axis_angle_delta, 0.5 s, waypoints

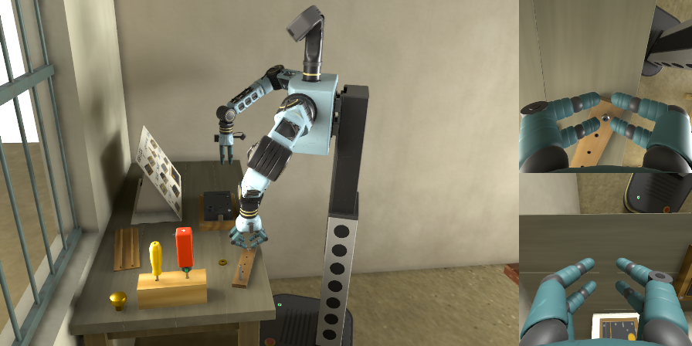R 445 -261 101, 1 -1 -100, -34 94 -1, 28, tips 19 -22 131, 19 22 131, -19 22 131, -19 -22 131. L 203 286 18, 3 -8 -100, -91 -42 1, 11, tips 19 14 109, 19 -14 109, -19 -14 109, -19 14 109. Base. Camera -80 1470 830, 19 -90 -40, -98 -22 2

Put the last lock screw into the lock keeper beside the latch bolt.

right position: 0.0 0.0 0.0; rotation: 0.99 0.16 -0.03 0.1; gripper: 2.8; thumb: 0.0 -0.1 0.0; index: 0.0 0.0 0.0; middle: 0.0 0.0 0.0; ring: 0.0 0.0 0.0
left position: 0.0 0.0 -0.7; rotation: 0.93 0.36 -0.09 0.4; gripper: 1.1; thumb: 0.0 0.0 0.0; index: 0.0 0.1 0.0; middle: 0.0 0.0 0.0; ring: 0.0 -0.1 0.0
